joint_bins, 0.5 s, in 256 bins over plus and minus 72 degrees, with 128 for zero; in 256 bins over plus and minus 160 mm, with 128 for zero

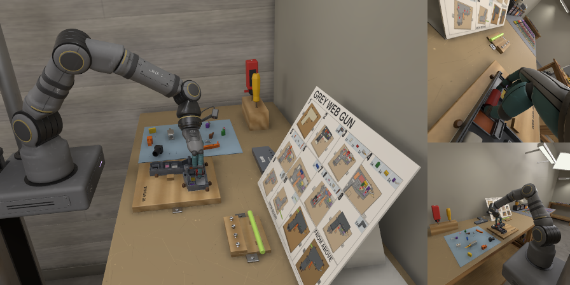R joints 30 34 37 99 -62 72 124, 495 -103 37, 0 0 -100, 1 -100 0, 23, tips 13 15 104, 13 66 105, 6 37 60. Torso joints 526. Base. Camera 477 -1007 535, 6 91 -42, 99 -10 -6

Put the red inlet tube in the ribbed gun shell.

132 124 133 128 129 131 124 109 128 125 129 128 126 128 128 128 129 128 128 128 128
